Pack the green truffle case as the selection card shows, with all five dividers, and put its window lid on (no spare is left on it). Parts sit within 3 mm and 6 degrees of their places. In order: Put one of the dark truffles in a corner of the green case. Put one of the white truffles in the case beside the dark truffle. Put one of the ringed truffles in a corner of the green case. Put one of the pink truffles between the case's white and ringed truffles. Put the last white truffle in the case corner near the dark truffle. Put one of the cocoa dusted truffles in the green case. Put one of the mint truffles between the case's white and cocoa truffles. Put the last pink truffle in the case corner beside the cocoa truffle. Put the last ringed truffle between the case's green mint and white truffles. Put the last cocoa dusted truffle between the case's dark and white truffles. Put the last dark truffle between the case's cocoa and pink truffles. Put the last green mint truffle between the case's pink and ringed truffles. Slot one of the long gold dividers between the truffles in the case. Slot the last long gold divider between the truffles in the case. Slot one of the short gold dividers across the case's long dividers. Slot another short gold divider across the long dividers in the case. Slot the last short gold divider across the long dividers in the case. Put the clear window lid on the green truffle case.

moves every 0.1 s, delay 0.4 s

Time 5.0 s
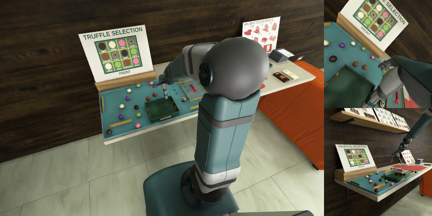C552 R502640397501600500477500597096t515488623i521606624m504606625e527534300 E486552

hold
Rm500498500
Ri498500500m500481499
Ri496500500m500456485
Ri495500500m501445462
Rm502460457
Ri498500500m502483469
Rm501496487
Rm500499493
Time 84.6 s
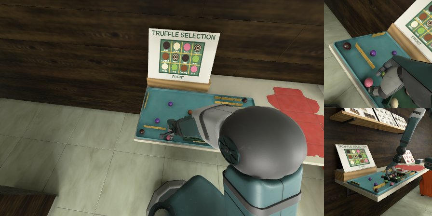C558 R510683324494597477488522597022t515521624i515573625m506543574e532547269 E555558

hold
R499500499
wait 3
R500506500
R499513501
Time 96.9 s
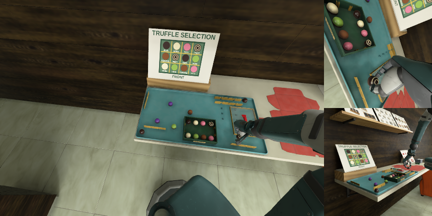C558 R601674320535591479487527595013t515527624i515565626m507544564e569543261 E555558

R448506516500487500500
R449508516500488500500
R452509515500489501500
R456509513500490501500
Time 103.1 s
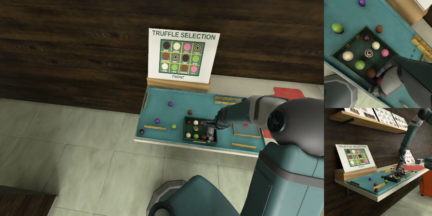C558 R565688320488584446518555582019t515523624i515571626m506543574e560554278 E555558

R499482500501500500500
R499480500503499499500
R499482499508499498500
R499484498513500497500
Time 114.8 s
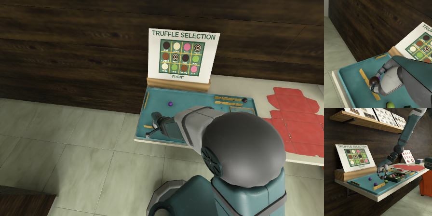C558 R492675334487599498477499597012t515528624i516566625m507544565e527547267 E555558

R558501502500513499500
R559503501500513499500
R558506501500513499500
R557508501500513499500
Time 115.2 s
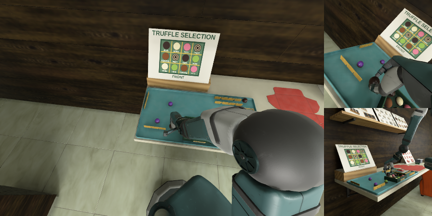C558 R516674334487599500496500600013t515528624i516566625m507544565e537544266 E555558

R555509501500513499500
R550509501500512499500
R538508500500508499500
R525505500500505499500
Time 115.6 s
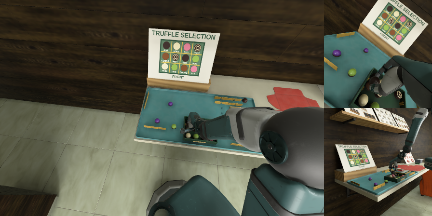C558 R540675334487599502515500599013t515528624i516566625m507544565e547544267 E555558

R513502500
hold
hold
hold
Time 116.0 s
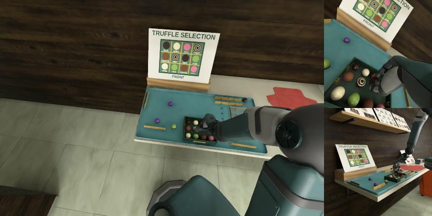C558 R559679335487599504531500595013t515528624i516566625m507544565e555546270 E555558

R501500500
hold
R500504500
R500511500
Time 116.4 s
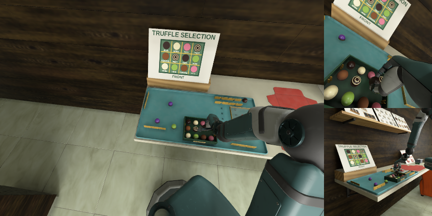C558 R562680335488599504533500594013t515528624i516566625m507544565e557547270 E555558

R500518500
R500525499
R500523499
R500515500
R500508500t501503499i500497499
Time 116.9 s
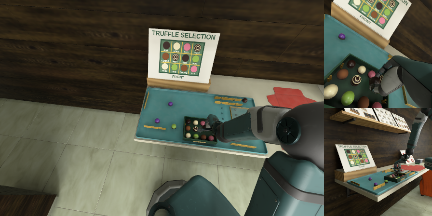C558 R562682335488599504533500594013t515528624i516566625m507544565e557548272 E555558

Rt500501500i500499500
Rt500498500i500502500
Rt500497500i500503500
Rt500497500
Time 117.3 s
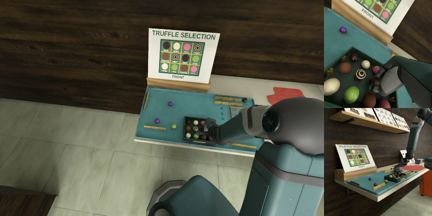C558 R562691334488599504533500594013t515528624i516566625m507544565e558555279 E555558

hold
Rm500499504
Rt500499500
Rm500500504
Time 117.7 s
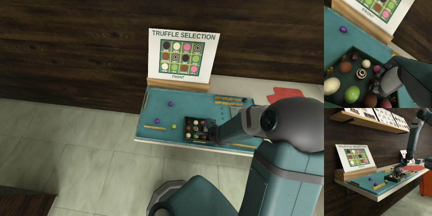C558 R562692335488599504533500594016t515526624i515569625m507544565e558555279 E555558

hold
hold
R500496500
R500490500
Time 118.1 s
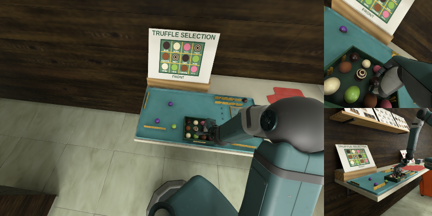C558 R562692335488599504533500594018t515524624i515570625m507543568e558555279 E555558

R500480499m500500502
R500473499499500500500t500499500i500501500m500499503
R500475497496499500500m500499503
R501480495493499500500m500500502
R502488493488498500500m500501502
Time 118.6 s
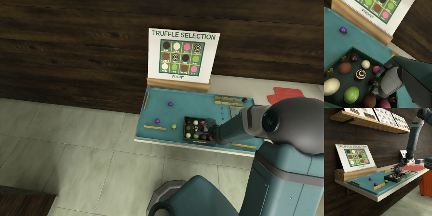C558 R562690334488599504533500594019t515524624i515570625m507544569e558554278 E555558

R503496491484496500500
R503500490483495500500
R503502489483495500500
R504502488482495501500
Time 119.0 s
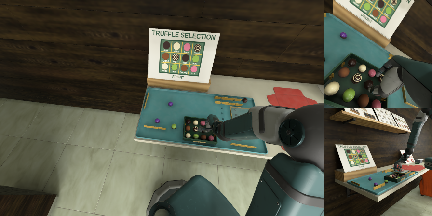C558 R562679333488599499532505595019t515523624i515571625m507543573e557546269 E555558

R504502488482495502500
R503501489484496502500
R503502491487496502500
R502506494491497501500
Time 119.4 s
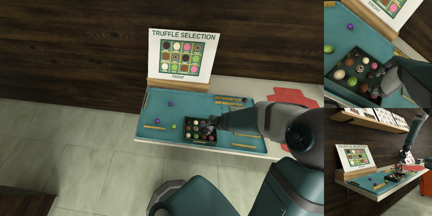C558 R563679328489596474526528592020t515523624i515571625m507544574e557545268 E555558

R501510496495499501500
R501513498
R501515499499500500500
R500515500
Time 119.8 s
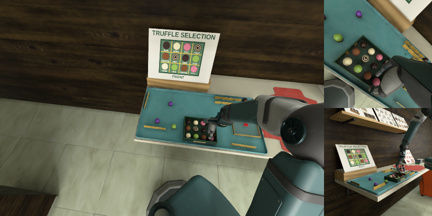C558 R565679322489587451519550585020t515523624i515571625m507544574e559548271 E555558

R500513500
R501508499
R503503499
hold
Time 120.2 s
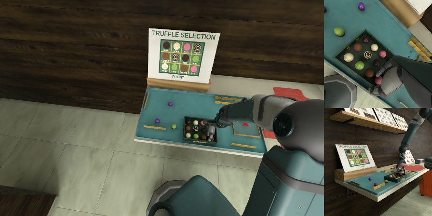C558 R565684321489584447518554582020t515523624i515571625m507544574e560552275 E555558

R501500500
hold
hold
R499494500
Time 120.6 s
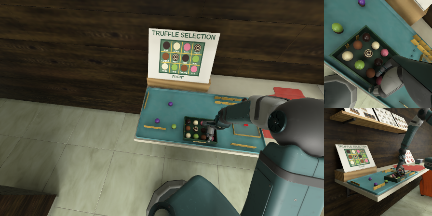C558 R566688320489584447518555582020t515523624i515571625m507544574e560554278 E555558

R499487500
R499482500501500500500
R499480500503500499500
R499482499508500498500
R499484498513500497500
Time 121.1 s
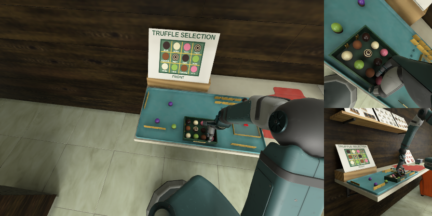C558 R566687321489584447518554582020t515523624i515571625m507544574e560553277 E555558

R499486497516500497500
R497487498517499497500t500498500i500502500
R488491502516497497500
R477495507514494498500
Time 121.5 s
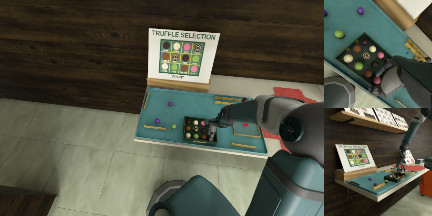C558 R565680321490587452518549585020t515523624i515571625m507544574e559547270 E555558

R465500513511490498500
R456504518510488499500
R451506519509488500500
R449506519508488500500
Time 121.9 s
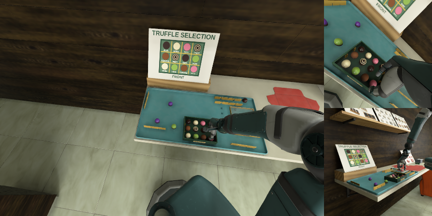C558 R563675322495597475518525595022t515522624i515573625m507544574e556541262 E555558

R449508519507488501500
R451510520506489501500
R454511518504490501500
R458511516503492501500
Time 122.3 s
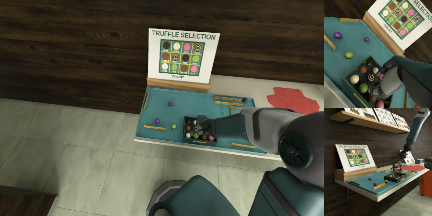C558 R547676329500600490502510599023t515521624i515573625m507544574e549542264 E555558

R469509512502494501500
R480506507
R490503503500498501500
R496501500500499500500
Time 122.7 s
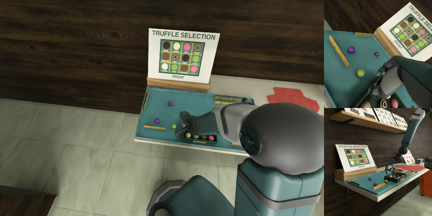C558 R527680338501600499485502599023t515521624i515573625m507544574e540548271 E555558

hold
hold
R500506500
R500513500
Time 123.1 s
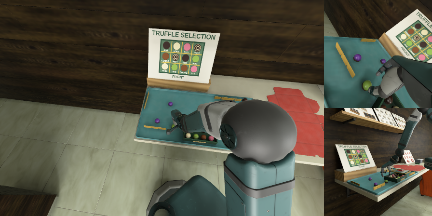C558 R518682342500600500479500598023t515521624i515573625m507544574e536551275 E555558

R501519501
R501521501t501506500i500495500
R501517500
R500511500t500505500i500495500
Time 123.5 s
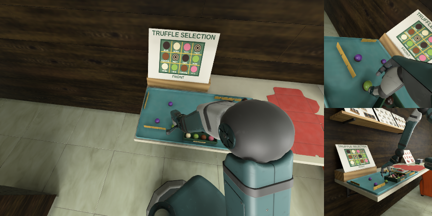C558 R517683342500600500479500598023t515521624i515573625m507544574e535552276 E555558

Rt500499500i500495500
R500501500i500495500
Rt500504499i500497499
Rt501508498i501495498m500500497
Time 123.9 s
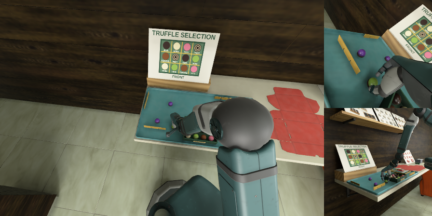C558 R518692342500600500479500598017t515525624i515570625m507544574e534558281 E555558

R500499499
R500493500t500507499m500500497
R501485500i500495499m500500497
R502472499500501500500m500500497
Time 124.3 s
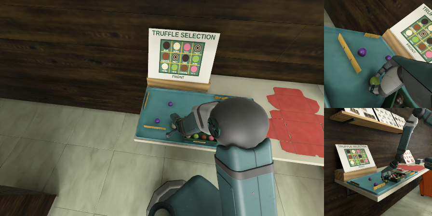C558 R517693342500600500479500598015t515525624i515566625m507544574e534559282 E555558

R505463499m500500497
R516467497500504500500
R529477495500507500500i501494499m500500497
R541488494499509500500
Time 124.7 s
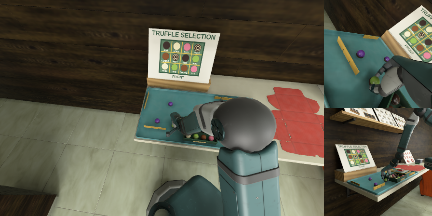C558 R518688342500600500479500598013t515527624i515566625m507544570e535556280 E555558

R550495493499511500500
R554498492500512500500
R555499492500512500500
R556502492500513499500
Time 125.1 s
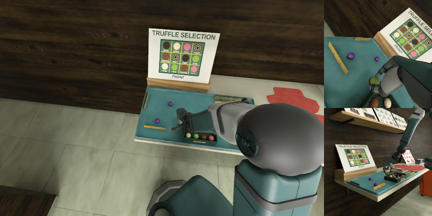C558 R526676341500600500487499599013t515527624i515566625m507544566e539547270 E555558

R556505492500513499500
R553509492500512499500
R548510493500511499500
R536509495500508500500
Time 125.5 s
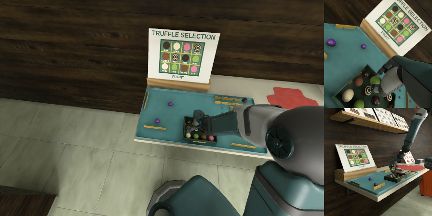C558 R549675337499600500505500600013t515527624i515566625m507544565e549544267 E555558

R523506496500505500500
R512503497
hold
hold
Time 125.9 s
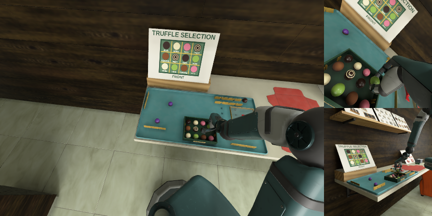C558 R569678334499600500522500598013t515527624i515566625m507544565e558546268 E555558

R501500500500500500500
hold
hold
R500507500
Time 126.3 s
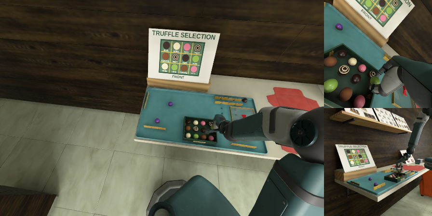C558 R573680333500600500525500597013t515527624i515566625m507544565e561547269 E555558

R500515499
R500522500
R500526500
R500520500
R500511500t501504499i501496499m500500499
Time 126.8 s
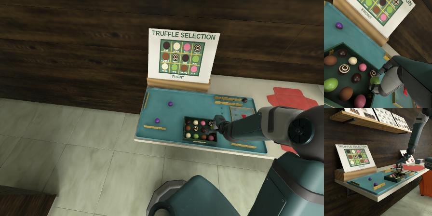C558 R573682333500600500525500597013t515527624i515566625m507544565e561548270 E555558

R500505499t500501500i500499500
Rt500499500i500501500m500500501
Rt500497500i500503500m500500501
hold
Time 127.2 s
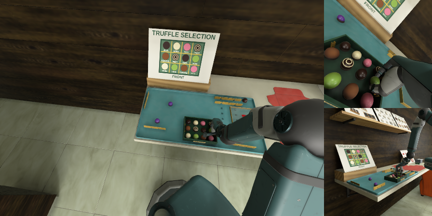C558 R573691333500600500525500597013t515527624i515566625m507544565e563554277 E555558

hold
Rm500500501
hold
hold
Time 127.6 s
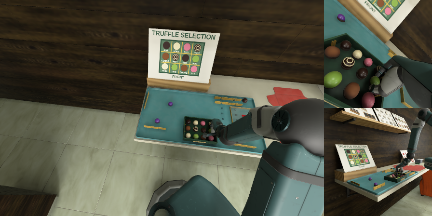C558 R573692333500600500525500597016t515525624i516569625m507544566e563555278 E555558

R500492500
R500484500
R502474503t500499500m500499503
R505469507t500506500i499495500m499499508
R513476519500501499500t500501500i500498500
R521488531t500505499i500495499m500501503
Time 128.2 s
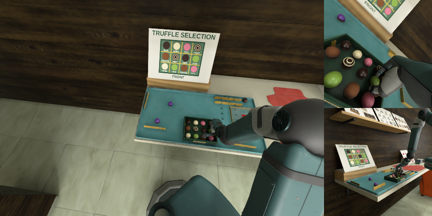C558 R573691333500600500525500597018t515524624i516569625m507544566e563554277 E555558

R527497540499502499500t500504500i500495500m500501501
R530501544t500503500i500496500
R531502545500501498500t500502501i500497501
R531502545500501498500t500503500i500496500
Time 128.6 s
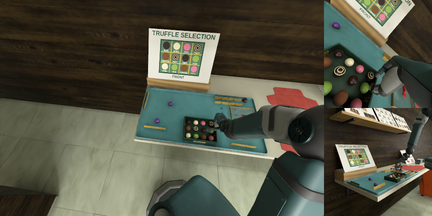C558 R576679337500600500526499597013t515527624i515567625m506543573e562548271 E555558

R531502546t500504500
R532502545501501498500t500503499i500496499
R532502545501501498500t500507498i501493498m500500498
R531503545t500501500i500499500m500500501
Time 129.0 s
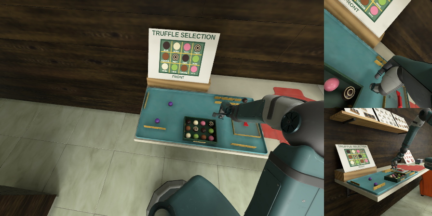C558 R589679355502600499528501596008t515530624i515563625m506544574e567556277 E555558

R530503543500500498500t500503499i500497499m500500499
R527502539t500506498i501494498m500500497
R520501529t500498501i500503501m500500501
R513501518m500500502
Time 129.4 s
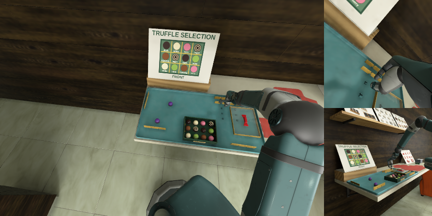C558 R602680375504600498529501596001t515535624i516557625m506544573e573568286 E555558

R506500508i499506502m500500502
Rm500500501
hold
hold
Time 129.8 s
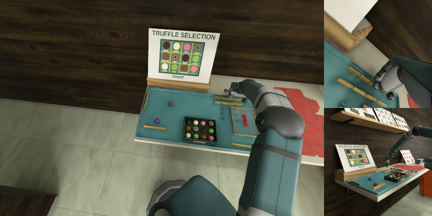C558 R613681392505600497529501596000t515539623i517553624m506544572e577585293 E555558

R500504500
R500509500
R501515500
R501519500
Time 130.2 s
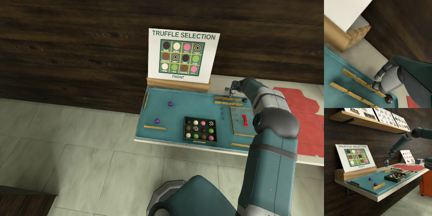C558 R615681394506600498529500596002t515534624i516559626m506544574e578588293 E555558

R500519500
R500515500t500505500i501494500
R500511500
R500507500t500505500i501493500
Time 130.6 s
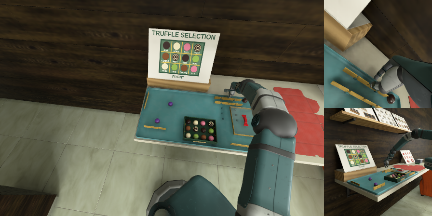C558 R615685394506600498529500596002t515534624i516559626m506544575e578590294 E555558

Rt500505500i500495499
Rt500502500i500498500
Rt500504498i500495498m500500499
R500500500500500500500t501508496i502490496m500500497
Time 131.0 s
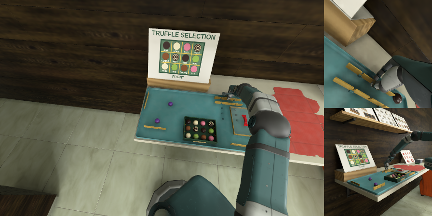C558 R615692394506600498529500596000t515537624i516555626m506544575e579595295 E555558

Rt501511496i502488495
R500494500m500500497
R500487499i502490496m500500497
R501478499m500500497
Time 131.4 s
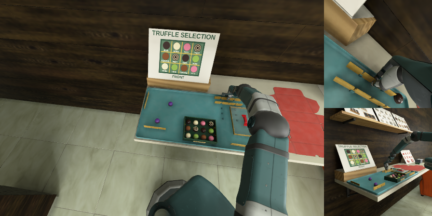C558 R615692394506600498529500596000t515539625i516553626m506544574e579595295 E555558

R500472499m500500497
R495474493501500500500
R489481484502499499500m500500497
R482489473504498498500
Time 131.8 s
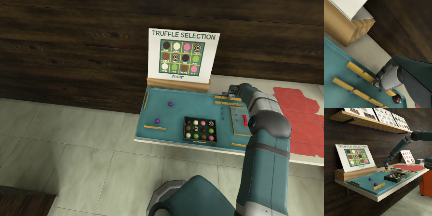C558 R615690394506600498529500596000t515540624i517552625m506544570e578593295 E555558

R476495464505498497500m500500497
R475497461505498498500
R477498464504498498500m500501498
R483499474503498498500
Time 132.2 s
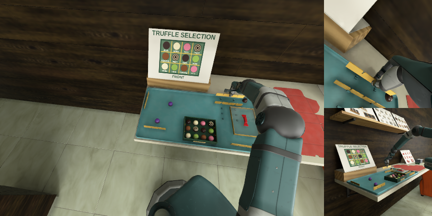C558 R613680390507600500529498596000t515540624i517552625m506544567e577582291 E555558

R489500484
R495501493
R498500498500500500500
R500500500500500500500
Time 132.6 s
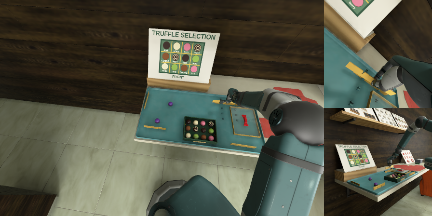C558 R603678375511599508526489596000t515540624i517552625m506544564e572566284 E555558

hold
hold
hold
B497500499
